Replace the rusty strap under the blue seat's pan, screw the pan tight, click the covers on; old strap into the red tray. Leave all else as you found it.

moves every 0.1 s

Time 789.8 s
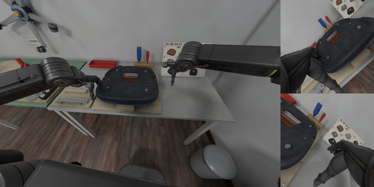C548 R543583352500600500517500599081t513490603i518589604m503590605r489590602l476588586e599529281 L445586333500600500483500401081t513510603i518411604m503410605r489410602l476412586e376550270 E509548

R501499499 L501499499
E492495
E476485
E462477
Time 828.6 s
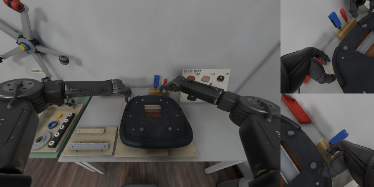C542 R544620381499600505473495596037t512514604i520564605m506564605r492534555l482533550e594566295 L477614362501600503480503402038t512486605i520435605m506436605r492466556l482467550e410551301 E500542

R506471497502506501500 L450481462498494500500
R506471497502507501500 L450482462498494501500e456489466
R506471496502507501500 L450482463499494501500e457491462
R506470496503507500500 L450482463498494501500e458493458
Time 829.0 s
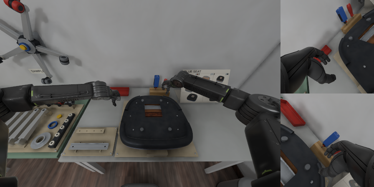C542 R546611380499600508481492598037t512514604i520564605m506564605r492534555l482533550e597562294 L460609349501600502487503401038t512486605i520435605m506436605r492466556l482467550e394548289 E500542

R506471496503506500500 L450482463498494501500e461496455
R505471497502506500500 L450481462498494500500e464497451
R505473497502506501500 L450482462498494500500
R505476497502506501500 L450482462498494500500
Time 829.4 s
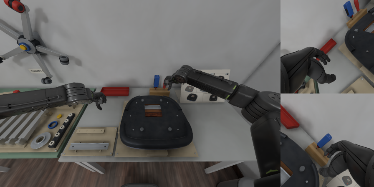C542 R548601379499599511488489599037t512514604i520564605m506564605r492534555l482533550e599558293 L443602337501600501494501400038t512486605i520435605m506436605r492466556l482467550e380547272 E500542

R504480497502505500500 L455484466499495501500
R504484498 L462486471499496501500
R503489499501502500500 L473490479499497501500
R502494499 L485494488
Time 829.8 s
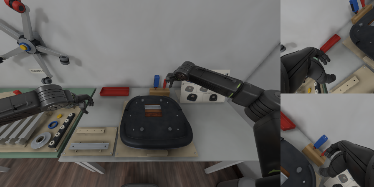C542 R549596379499599512492488599037t512514604i520564605m506564605r492534555l482533550e600556293 L431598329500600501499501400038t512486605i520435605m506436605r492466556l482467550e373550256 E500542

hold
hold
hold
hold
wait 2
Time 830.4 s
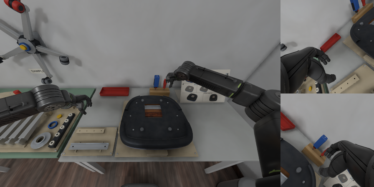C542 R549596379499599512492488599037t512514604i520564605m506564605r492534555l482533550e600556292 L430597328500600500499500400038t512486605i520435605m506436605r492466556l482467550e372551254 E500542

L501499499
R501499499
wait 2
Rt500499500i500502500
Rt500494501i499508501m499504501r500500503l501499501
Rt500486501i499515501m499512501r500499519l501497511
Rt500479499i498521499m498520501r498518542l499508532
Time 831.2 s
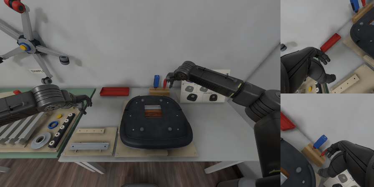C542 R549596379499599512492488599049t512508605i520572606m505569606r492533561l482532552e600556292 L430597328500600500499500400038t512486605i520435605m506436605r492466556l482467550e372551254 E500542

Rt500481498i498515499m498521500r498544544l494535540
Ri498509499r497555527l493553526
Ri499504499m499507499r500541506
Rm500502499l498526494
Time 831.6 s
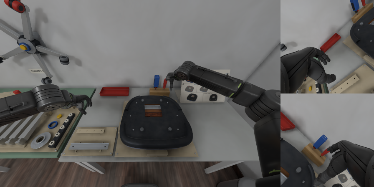C542 R549596379499599512492488599081t512490603i517587605m503589606r489583604l476578591e600556292 L430597328500600500499500400038t512486605i520435605m506436605r492466556l482467550e372551254 E500542

Rr501507498l500510495
Li499499500
Lt500506501i498493501m499507497
Lt500514501i496484501m499521483
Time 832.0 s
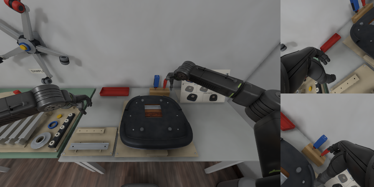C542 R549596379499599512492488599081t512490603i518589604m503589605r490590602l476585587e600556292 L430597328500600500499500400039t512487605i519434606m505437605r492466556l482467550e372551254 E500542

Lt500521499i495482499m499527466
Lt500519498i495483497m500518466
Li498490498m500507477
Li498494499m501502490
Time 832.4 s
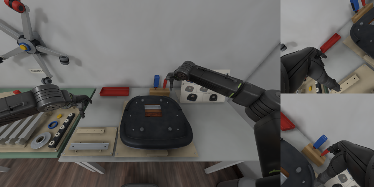C542 R549596379499599512492488599081t512490603i518589604m503589605r490590602l476585587e600556292 L430597328500600500499500400059t512509604i514412604m505463568r492466556l482467550e372551254 E500542

Lm501501495
Lm501500496
B503500500
Lm500500499 B513500500
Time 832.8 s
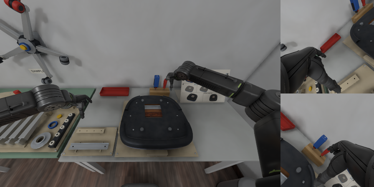C542 R549596379499599512492488599081t512490603i518589604m503589605r490590602l476585587e600556293 L430597328500600500499500400061t512510603i513411604m506463563r492466556l482467550e372551254 E500542

L501500500 B525501500
B536501500
B543501500
B545501500
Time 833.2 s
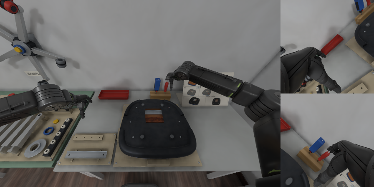C542 R549596380499599512492488599081t512490603i518589604m503589605r490590602l476585587e600556293 L430598328500600500499500400061t512510603i513411604m505464562r492466556l482467550e372550255 E500542

B541501500
R501497495 B533501500
B522501500
B510500500
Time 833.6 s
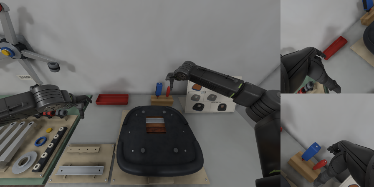C542 R549596378499599512492488599081t512490603i518589604m503589605r490590602l476585587e600556290 L430598327500600500499500400061t512510603i513411604m505464562r492466556l482467550e372550252 E500542

hold
hold
hold
hold
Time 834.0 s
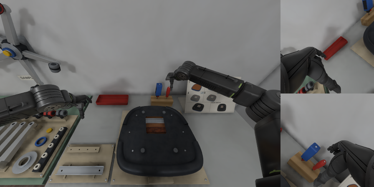C542 R549595379499599513492487599081t512490603i518589604m503589605r490590602l476585587e600556293 L430597328500600501499501400061t512510603i513411604m505464562r492466556l482467550e372551254 E500542

hold
hold
hold
hold
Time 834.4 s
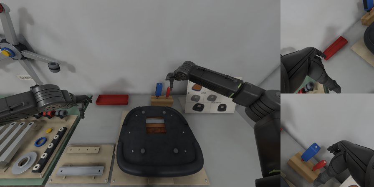C542 R549596379499599512492488599081t512490603i518589604m503589605r490590602l476585587e600556292 L430597328500600500499500400061t512510603i513411604m505464562r492466556l482467550e372550254 E500542

hold
hold
hold
hold
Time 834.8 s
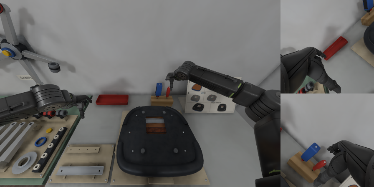C542 R549596379499599512492488599081t512490603i518589604m503589605r490590602l476585587e600556292 L430597328500600500499500400061t512510603i513411604m505464562r492466556l482467550e372550254 E500542

hold
hold
hold
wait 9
R492504510498502500500t500503501i500497501m500496500r500496500l500496502
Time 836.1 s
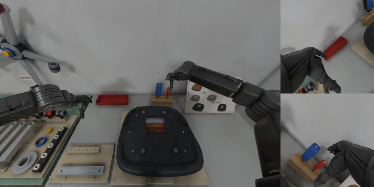C542 R549596379499599512492488599081t512490603i518589604m503589605r490590602l476585587e600556292 L430597328500600500499500400061t512510603i513411604m505464562r492466556l482467550e372550254 E500542

R483508522495503500500t500508501i500491501m500491500r500490500l500495502
R473513536493505500500t500503501i500496501m500499500r500494500l500499501
R468517543492506500500t500508502i500496501m500497500r500494500l500499500
R470525537493505500500t500504500i500498500m500496500r500497500
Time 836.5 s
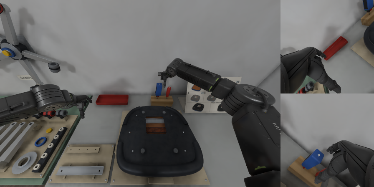C542 R541601391499600503498497600075t512496605i517583606m503584605r490581602l477579590e586557301 L430597328500600500499500400061t512510603i513411604m505464562r492466556l482467550e372550254 E500542

R478532526495504500500i500496500m500495500
R488537513m500496500
R496538505t500498500i500502500m500499500
R500537501t500504500i500498500m500497500
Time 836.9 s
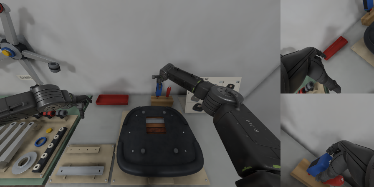C542 R536613397499600499501501600069t512498605i517581606m503580605r490580602l477577591e572563306 L430597328500600500499500400061t512510603i513411604m505464562r492466556l482467550e372551254 E500542

R501534499t500501500i500499500m500499500
R500523499t500502500i500499500e494509499
Rt501506500i500498500m500498500
Rt501500500i500501500m500499500
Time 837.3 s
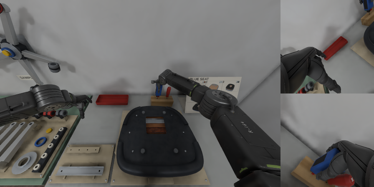C542 R536621397500600500501500600062t513503605i517578606m504578605r490580602l477578591e570567306 L430598328500600500499500400061t512510603i513411604m505464562r492466556l482467550e372551254 E500542

Rt500504500i500498500m500499500
Rt500496499i500501499m500501500
hold
hold
R501500498
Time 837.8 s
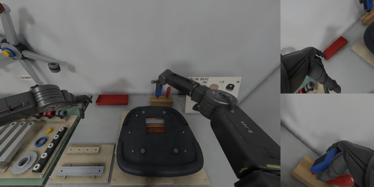C542 R536621397499600500501500600065t513501604i517578605m504578605r490580602l477578591e570567306 L430598328500600500499500400061t512510603i513411604m505464562r492466556l482467550e372551254 E500542

hold
Rt500505500i500495500m500497500r500496500l500496501
Rt500507500i500493500m500495500r500494500l500495501
Rt500507500i500493500m500495500l500495501
Rt500506500i500494500m500495500r500495500l499498499
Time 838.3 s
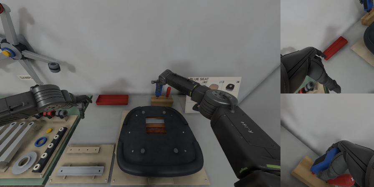C542 R536621397500600500501500600055t513506604i517573605m504574605r490575602l478571593e570567306 L430598328500600500499500400061t512510603i513411604m505464562r492466556l482467550e372551254 E500542

Rt500506500i500494500m500495500r500495500l499500499
Rt500505500i500494500m500495500r500495500
Rt500505500i500495500m500495500r499495500l500498499
Rt500504500i500495500m500495500r499495500l500496500
